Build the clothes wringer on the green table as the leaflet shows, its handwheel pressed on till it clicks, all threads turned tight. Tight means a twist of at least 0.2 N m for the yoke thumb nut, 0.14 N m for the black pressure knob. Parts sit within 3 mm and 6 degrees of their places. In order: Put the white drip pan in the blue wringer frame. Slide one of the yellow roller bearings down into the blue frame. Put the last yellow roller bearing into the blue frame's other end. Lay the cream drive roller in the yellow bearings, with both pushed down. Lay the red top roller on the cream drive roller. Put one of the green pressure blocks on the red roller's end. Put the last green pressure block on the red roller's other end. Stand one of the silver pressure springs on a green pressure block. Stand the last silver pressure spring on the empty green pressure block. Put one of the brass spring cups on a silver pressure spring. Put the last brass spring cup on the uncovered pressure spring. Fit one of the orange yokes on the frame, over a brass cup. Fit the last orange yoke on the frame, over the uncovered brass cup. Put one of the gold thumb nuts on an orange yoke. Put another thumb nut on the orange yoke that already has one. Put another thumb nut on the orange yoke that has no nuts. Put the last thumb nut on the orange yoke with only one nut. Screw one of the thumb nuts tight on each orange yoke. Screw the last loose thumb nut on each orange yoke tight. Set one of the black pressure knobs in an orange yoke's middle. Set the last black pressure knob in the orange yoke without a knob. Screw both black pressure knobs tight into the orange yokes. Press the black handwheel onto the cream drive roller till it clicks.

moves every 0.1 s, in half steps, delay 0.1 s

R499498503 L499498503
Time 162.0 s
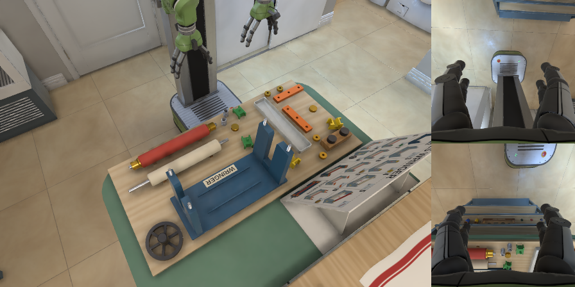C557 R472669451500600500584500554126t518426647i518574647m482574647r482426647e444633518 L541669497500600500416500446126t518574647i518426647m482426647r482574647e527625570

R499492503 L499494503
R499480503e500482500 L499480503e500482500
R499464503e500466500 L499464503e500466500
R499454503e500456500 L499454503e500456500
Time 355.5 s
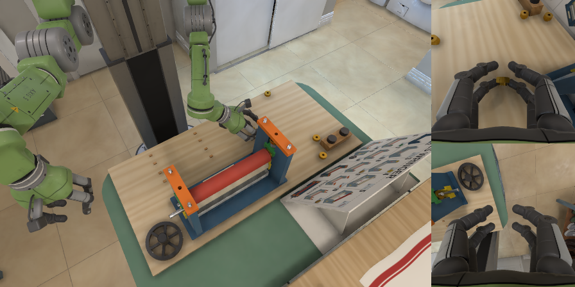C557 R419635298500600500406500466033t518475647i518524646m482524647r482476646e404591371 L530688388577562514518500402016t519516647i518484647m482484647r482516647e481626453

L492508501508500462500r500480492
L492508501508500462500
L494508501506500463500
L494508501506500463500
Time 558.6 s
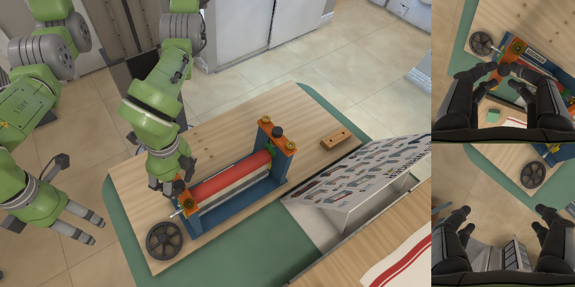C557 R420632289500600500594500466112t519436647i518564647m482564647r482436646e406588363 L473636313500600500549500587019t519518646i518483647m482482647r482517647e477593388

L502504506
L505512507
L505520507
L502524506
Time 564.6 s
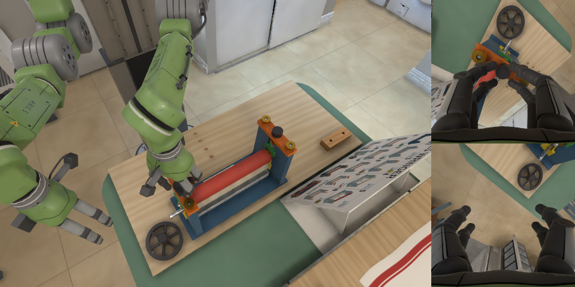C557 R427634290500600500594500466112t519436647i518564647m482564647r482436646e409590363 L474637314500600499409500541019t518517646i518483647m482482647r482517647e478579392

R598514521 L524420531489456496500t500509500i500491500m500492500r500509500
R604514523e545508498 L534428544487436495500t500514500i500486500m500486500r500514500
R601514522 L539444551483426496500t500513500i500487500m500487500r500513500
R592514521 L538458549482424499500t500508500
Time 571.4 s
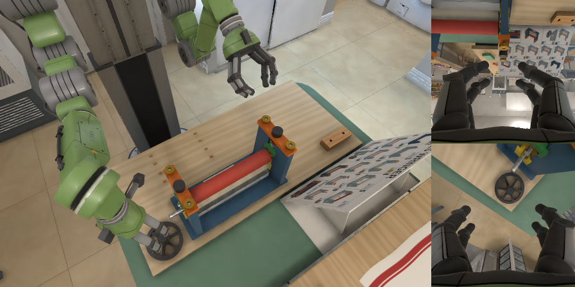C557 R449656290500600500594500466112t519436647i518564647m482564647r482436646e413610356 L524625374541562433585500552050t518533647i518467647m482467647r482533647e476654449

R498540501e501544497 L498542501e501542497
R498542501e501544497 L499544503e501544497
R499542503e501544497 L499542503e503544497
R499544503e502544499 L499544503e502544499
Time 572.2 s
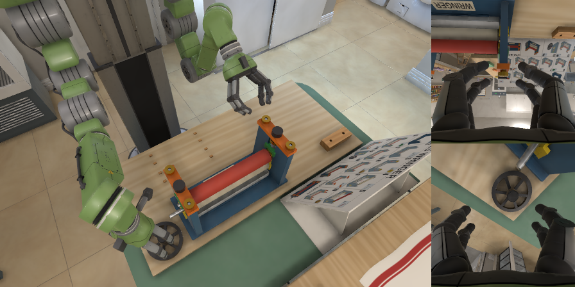C557 R449675289500600500594500466112t519436647i518564647m482564647r482436646e413629356 L524644374541562433585500552050t518533647i518467647m482467647r482533647e476672449

R499542503e501542497 L499542503e502542499
R498536501e501540497 L501536502e504540494
R498526501e501532497 L501526502e509534490
R499512503e501518497 L499514503e505520491
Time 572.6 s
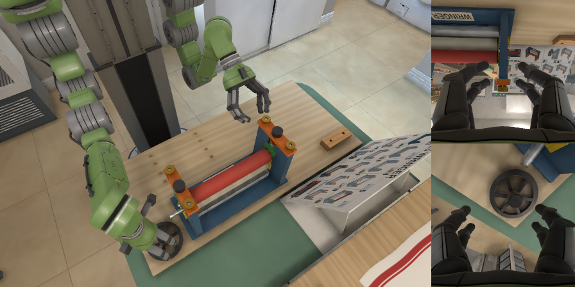C557 R449683289500600500594500466112t519436647i518564647m482564647r482436646e413637356 L524653374541562433585500552050t518533647i518467647m482467647r482533647e476681448

hold
hold
hold
hold
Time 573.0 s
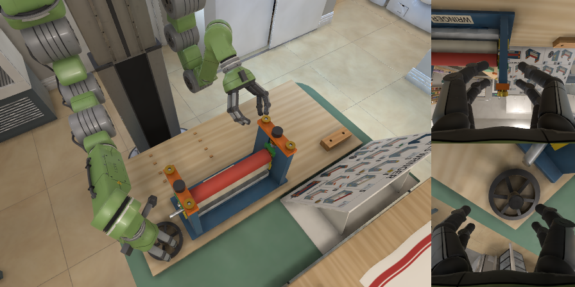C557 R449684290500600500594500466112t519436647i518564647m482564647r482436646e413638356 L524654374541562433585500552050t518533647i518467647m482467647r482533647e476681448

hold
R515500509 L504506494
R529500518 L509512485
R537500521 L516522476
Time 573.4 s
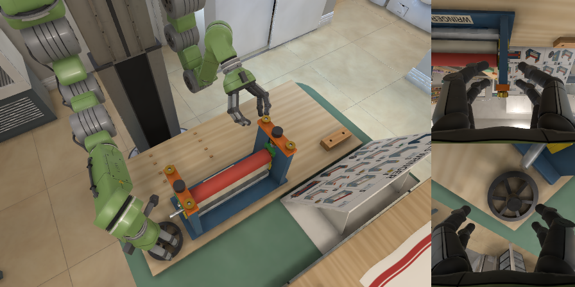C557 R452684291500600500594500466112t519436647i518564647m482564647r482436646e414638356 L525655373541562433585500552050t518533647i518467647m482467647r482533647e477682447

R535500520 L521526469
R523500512 L521528467
R507498506 L518526471t500497500i500503500m500503500r500497500
L515524474t500492500i500508500m500508500r500491500
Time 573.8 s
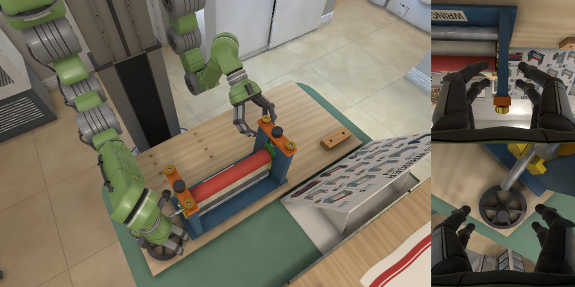C557 R457685294500600500594500466112t519436647i518564647m482564647r482436646e416639357 L529661366541562433585500552049t518533647i518467647m482467647r482533647e478684446

L512520477t500488500i500512500m500512500r500488500
L510516483t500488500i500512500m500512500r500488500
L509512490498500501500t500488500i500512500m500512500r500488500
L505506496t500497500i500503500m500503500r500497500
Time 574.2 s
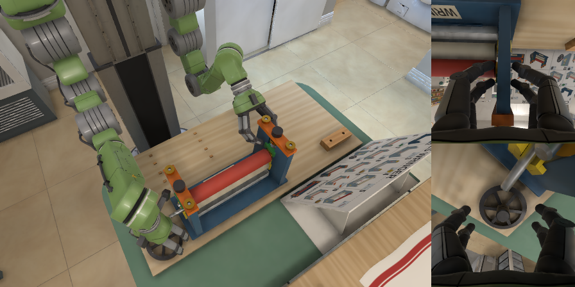C557 R457685294500600500594500466112t519436647i518564647m482564647r482436646e416639357 L532665362541562433585500552023t518519647i518480647m482480647r482520647e478684445

Lt500495498i500508497m500508497r500491497
Lm500508497
Lt500494498i500509497m500511497r500490497
Lt500494498i500509497r500490497
Lt500493498i500510497m500511497r500488497
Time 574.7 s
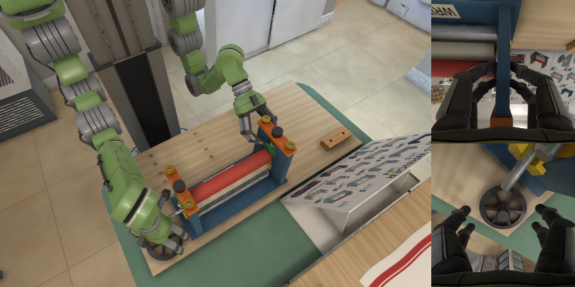C557 R457684294500600500594500466112t519436647i518564647m482564647r482436646e416639357 L532665362541562433585501552016t518516646i518484646m482483646r482517646e478685445

L500500500502500499500t500492498i500511497m500512496r500487496
Lt500491497i500512496m500513495r500485495
R499500498 Li500514495m500515495r500484494
Lt500490496i500515494m500516494r500483493
Lt500489495i500516493m500518493r500481492
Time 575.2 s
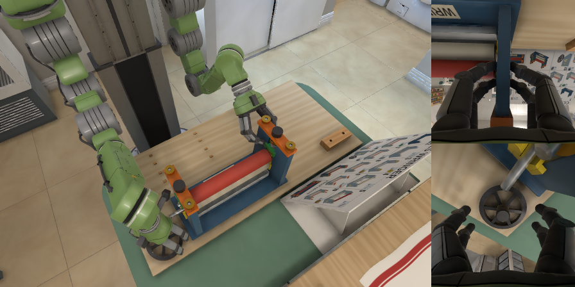C557 R457685293500600500594500466112t519436647i518564647m482564647r482436646e417638357 L532665362541562433585500552015t518515646i518485646m482483646r482517646e478684445

R498500501 Lt500488495i500517493m500519493r500480492
Lt500487495i500518492m500520492r500479491
Lt500487494i500520491m500522491r500478490
R499506503 Lt500486494i500521491r500476490
R499516503 Lt500485494i500522490m500524490r500475489
R499530503 Lt500484493i500523489m500525489r500474488
R499538503 Lt500483492i500524488m500526488r500473487
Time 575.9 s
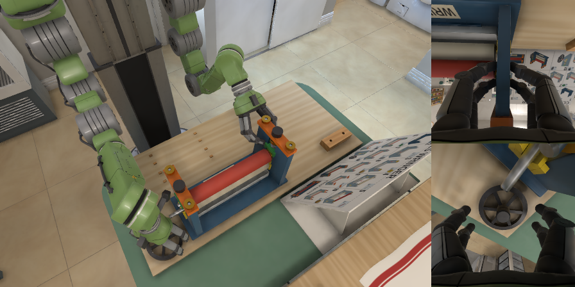C557 R457687294500600500594500466112t519436647i518564647m482564647r482436646e416641357 L532665362541562433585500552014t518515646i518485646m482483646r482517646e478684445

R499538503498500501500 Li500525488m500528487r500471486
R499526503 Lt500482491i500526487m500529486r500470485
R498514501t500507500i500494500m500495500r500506500 Lt500481491i500527486m500530485r500469484
R500504500500500500500t500513500i500489500m500490500r500512500 Lt500480490i500528485m500531484r500468483
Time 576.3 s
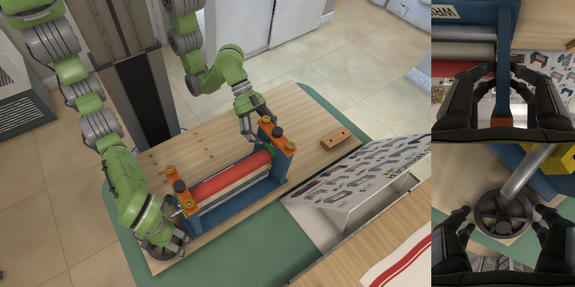C557 R457694294500600500594500466112t519436647i518564647m482564647r482436646e416645358 L532665362541562433585500552014t518515646i518485646m482483646r482517646e478684445

Ri500488500m500489500r500512500 Li500530484m500532483r500467482
Rt500508500i500495500m500489500r500505500 Lt500479489i500531483m500533482r500466481
R498500501t500501501i500489501m500490501r500510501 Lt500478489m500534482r500465481
Rt500519501i500463498m500464499r500536498 Lt500477488i500533481m500535480r500464479
Rt500537497i500441488m500442489r500558487 Lm500536480r500463479
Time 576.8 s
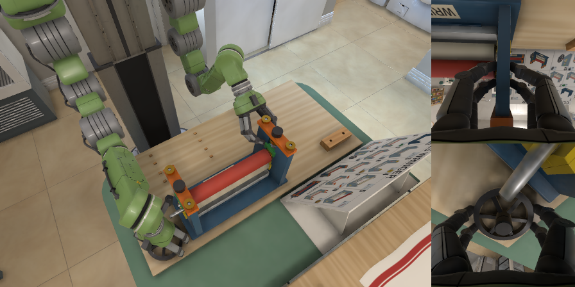C557 R457694294500600500594500466097t519443647i518557646m482557646r482445646e416645358 L532665362541562433585500552014t518515646i518485646m482483646r482517646e478685445

Rt500544493i500435482m500436483r500565481 Lt500476487i500535480m500538479r500462478
Rm500437483 Lt500475487i500536479m500538478r500461477
R498498501 Lt500474486i500536478m500539477r500460476
R498492501 Lt500473485i500537476m500540475r500459474
R498480501496498502500t498540494i500438483m500438484r500562482 Li500538475m500541474r500458473
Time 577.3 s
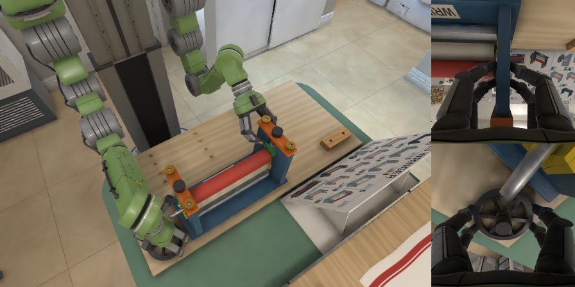C557 R457694294500600500594500466093t520446647i518555647m482555647r482446647e416644358 L532665362541562433585500552013t518515646i518485646m482483646r482517646e478685445

R497468499491496504500t498537496i500441486m500442487r500559485 Lt500472484i500539475m500542473r500457472
R493464494476486506500t498535496i500444488m500445489r500556487 Lt500471483i500540474m500543472r500456471
R484464487454472513500t499533497i500447490m500448491r500553489 Li500541473m500544471r500455470
R474454476437462521500t499531498i500448491m500450492r500551490 Lt501470482i500541472m500545470r500455469
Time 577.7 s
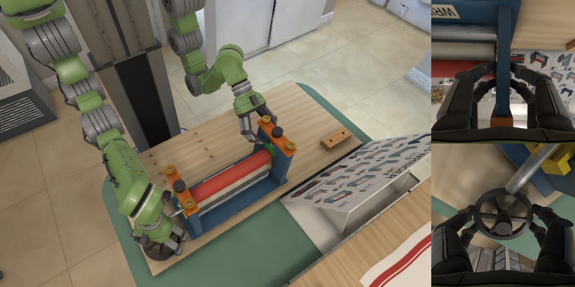C557 R455687291496598481597500477093t519446647i518555647m482555647r482446647e415646364 L532665362541562433585500552013t518514646i518485646m482483646r482517646e478685446

R467436464430458524500i500450491m500451492r500550490e473542573 Li500542471m500546469r500454468
R462414453427458527500t499530498r500550491e465536565 Lt500469481i500543470m500546468r500453467
R462398447425458532500e464532557 Lt500468480i500544468m500547466r500452465
R465386445426460536500t499532497i501448490m501449491r501552489e467534545 Le506500493
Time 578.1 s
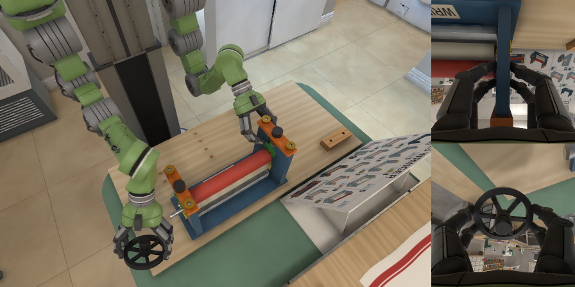C557 R448670281492573432599515505094t519445647i518555647m482555647r482446647e408654378 L532665362541562433585500552013t518514645i518485645m482483646r482517646e478685445

R470380445427462538500t499534496i501446489m501447490r501554488e469532535 Lt500467479i500545467m500549465r500451463
R477376447428464540500 Lt500466478i500546465m500549463r500450461e500496500
R486376452426464545500
R495382459426464550500
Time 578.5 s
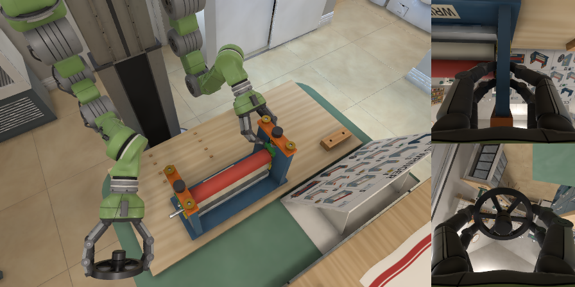C557 R443642269500528404586549514093t520446647i518555647m482555647r482446647e402660384 L532665362541562433585500552013t518514645i518485645m482483646r482517646e478685445

R503392466424464552500
R512404477423466553500
R521424489423468555500
R525448498423470555500
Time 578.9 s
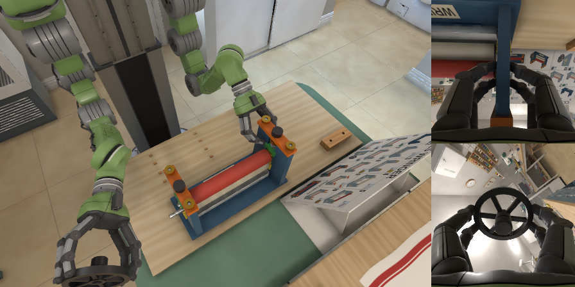C557 R447621264523479405558582496093t520446647i518555647m482555647r482446647e397664385 L532665362541562433585500552013t518514645i518485645m482483646r482517646e478685445

R525468507421470554500
R521494517421472554500
R518522527421472554500
R514550533420474552500
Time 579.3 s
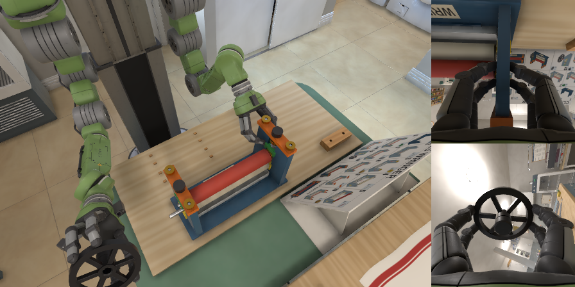C557 R453618268555448435528585455093t520446647i518555647m482555647r482446647e394664381 L532665362541562433585500552013t518514645i518485645m482483646r482517646e478685445

R508572538419474550500
R501592543421474549500
R496610547422472547500e485496424
R495620550425470543500t498533497i501446490m501447491r501554489
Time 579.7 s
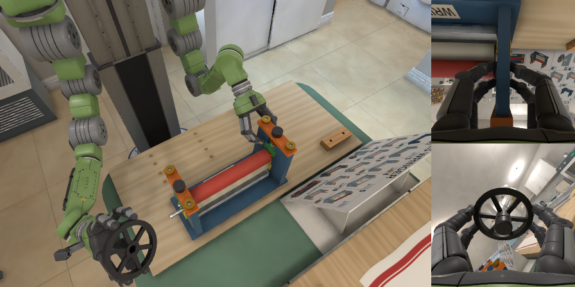C557 R455637279583448480514555418093t520446647i518555647m482555647r482446647e391668368 L532665362541562433585500552013t518514645i518485645m482483646r482517646e478685445

R495624550429468542500i501446490m501447491r501554489
R500620550436464538500i501446490m501447491r501554489
R503614553443462535500t499534497i501446489m501447490r501554488
R505600552453462531500i501445489m501446490r501555488
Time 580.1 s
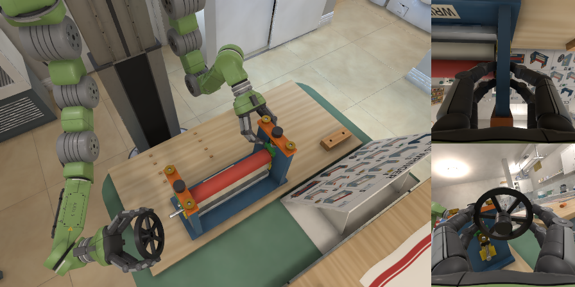C557 R456663291594472521527517405093t519445647i518555647m482555647r482446647e390664353 L532665362541562433585500552013t518514645i518485645m482483646r482517646e478685445

R506586550461462530500i501445489m501446490r501555488
R506564543469466524500i501445489m501446490r501555488
R506544534479474518500i501445489m501446490r501555488
R504526524488482512500i501445489m501446490r501555488
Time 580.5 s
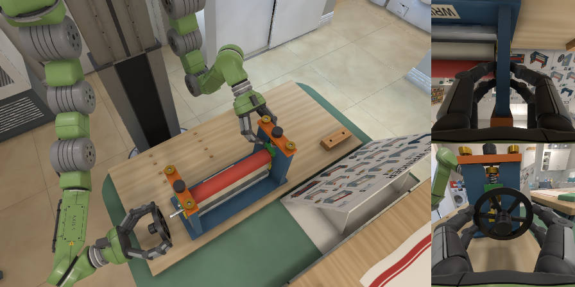C557 R457679301588496547547502412093t519445647i518555647m482555647r482446647e393659345 L532665362541562433585500552013t518514645i518485645m482483646r482517646e478685445

R502514514492490508500i501445489m501446490r501555488
R501504506i501445489m501446490r501555488
R502500504498498501500i501445489m502446490r501555488
R501498502i502445489m502446490r502555488
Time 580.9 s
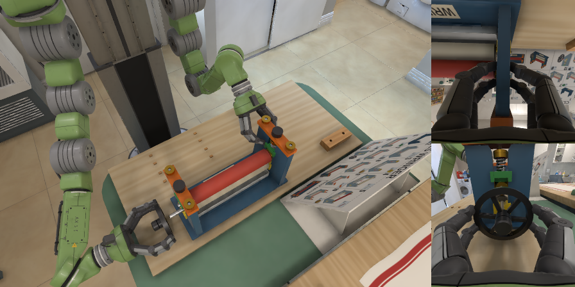C557 R457681303586500551551500414093t519445647i518555647m482555647r482446647e393658344 L532665362541562433585500552013t518514645i518485645m482483646r482517646e478685445

Ri502445489m502446490r502555488
Ri502445489m502446490r502555488
R502498504i502445489m502446490r502555488
R502498506502500499500i502445489m502446490r502555488
R506498508i502445489m502446490r502555488
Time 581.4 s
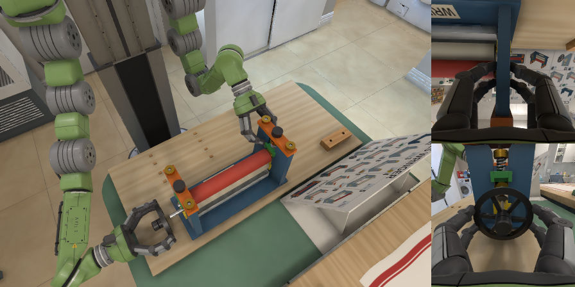C557 R457681303586500551551500414093t519445647i518555647m482555647r482446647e394658344 L532665362541562433585500552013t518514645i518485645m482483646r482517646e478685445

R509498511i502445489m502446490r502555488
R512498512i502445489m502446490r502555488
R513498510499498498500i502445489m502446490r502555488
R510498509i502445489m502446490r502555488 Lm500550462r500449460
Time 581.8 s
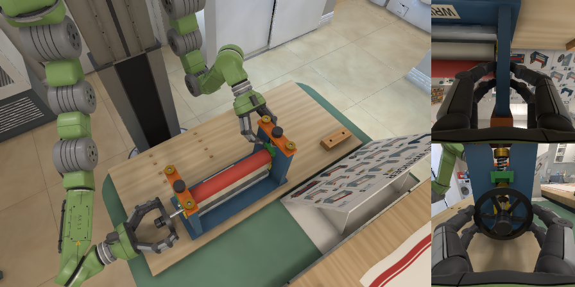C557 R459681305586500551551500414093t519445647i518555647m482555647r482446647e395660346 L532665362541562433585500552013t518514645i518485645m482483646r482517646e478685445

R509498505500500500500i502445489m502446490r502555488
R504498505i502445489m502446490r502555488
R502498504i502445489m502446490r502555488
Ri502445489m502446490r502555488
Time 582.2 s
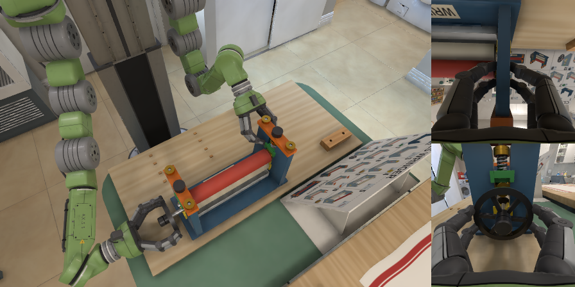C557 R461681306586499552552500414093t519445647i518555647m482555647r482446647e395660347 L532665362541562433585500552013t518514645i518485645m482483646r482517646e478685445

Ri502445489m502446490r502555488
Ri502445489m502446490r502555488
R502498504i502445489m502446490r502555488
R507498506i502445489m502446490r502555488
R512498508i502445489m502446490r502555488
R516498511i502445489m502446490r502555488
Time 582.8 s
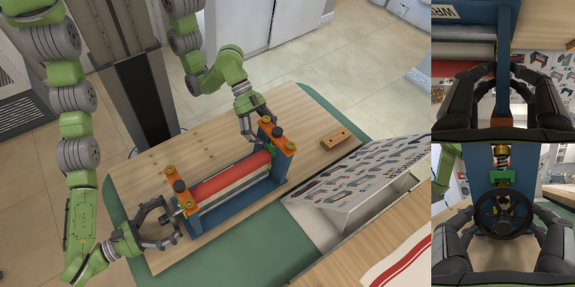C557 R462681306586500552552500414093t519445647i518555647m482555647r482446647e396661347 L532665362541562433585500552013t518514645i518485645m482483646r482517646e478685445

R516498513i502445489m502446490r502555488
R516498513i502445489m502446490r502555488
R518498512i502445489m502446490r502555488
R522498515i502445489m502446490r502555488
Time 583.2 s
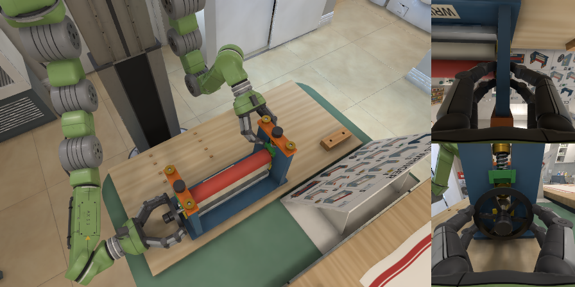C557 R464681308586500552552500414093t519445647i518555647m482555647r482446646e397662349 L532665362541562433585500552013t518514645i518486645m482483646r482517646e478685445

R525498518i502446489m502447490r502555488 L499500498501502502500
R526498519
R527498517
Rt499533497r500554489
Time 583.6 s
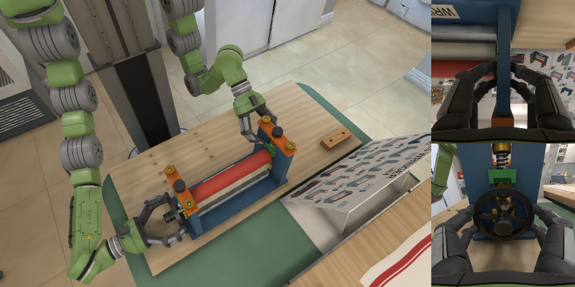C557 R465681308586499552552500414093t519446647i518555646m482555647r482446646e397662350 L532665362542562433585499552013t518515646i518486645m482483646r482518646e478685445

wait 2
R520498515t499533497i500447490m500448491r500553489
R516498513
R508498508
R501498502
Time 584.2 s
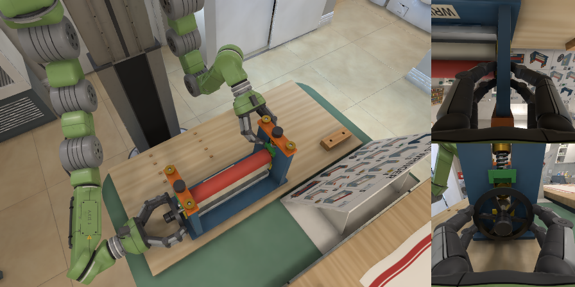C557 R465681308585499552552500415093t519445647i518555646m482555647r482446646e397662349 L532665362541562433585500552013t518515645i518486645m482483646r482517646e478685446

R498498501
R495498498
R492498497
R492498497
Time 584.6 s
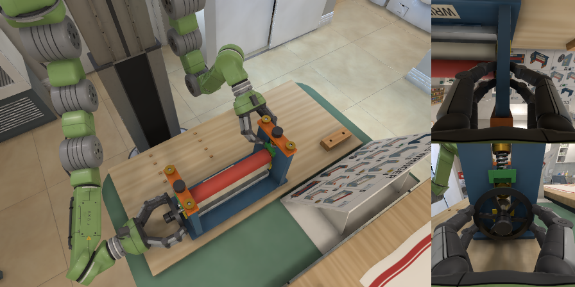C557 R464681308585500552552500415093t519445647i518555647m482555647r482446646e397661348 L532665362541561432585500552013t518514645i518485645m482483646r482517646e478685446

hold
hold
hold
R497498499t500517500i500472499m500472499r500528499 Lt500482491i500527486m500530485r500469484
R501498502t500499500i500500501m500500501r500500501 L501500502t500499500i500501500m500501500r500499500
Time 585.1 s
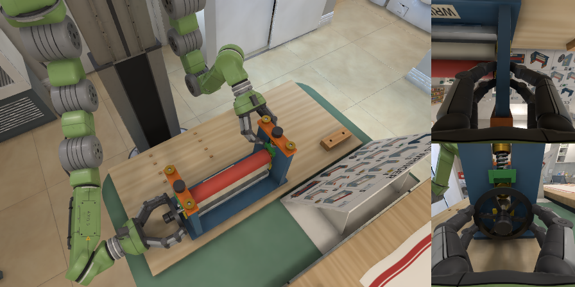C557 R464681308585500552552500415094t519445647i518555647m482555647r482446646e397661348 L532665362541561432585500552013t518515645i518485645m482483646r482517646e478685445

Ri500501500m500501500r500499500 Lt500501500i500499500m500499500r500501500
Rt500499500i500501500m500501500r500499500 Lt500501500i500499500m500498500r500502500
Rt500499500i500501500m500501500r500499500 L500500500t500501499i500499500m500497500r500503500
Rt500498500i500502500m500502500r500498500 Lt500502499i500498499m500496500r500504500
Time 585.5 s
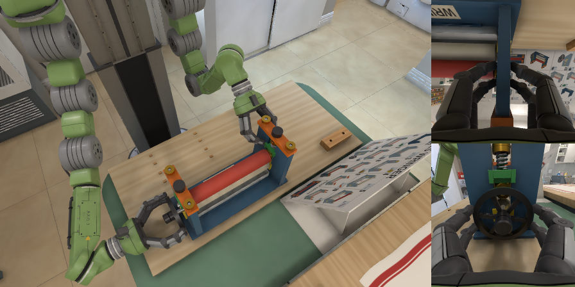C557 R464681308586500552552500414099t520443647i518557647m482558647r482443647e396661349 L532665362541562433586500552018t518517646i518483646m482482646r482518646e478685445

Rt499491500i500508500m500508500r500492500 Lt500509500i500490500m500489500r500511500
R498498501t499486499i500513500m500514500r500486500 L499496503t500517500i500484500m500484500r500518500
R492498497t499489500i500511500m500511500r500489500 L491486515t500514501i500486501m500488500r500519500
R482498493t499495500i500506500m500505500 L482472529t500508501r500508501
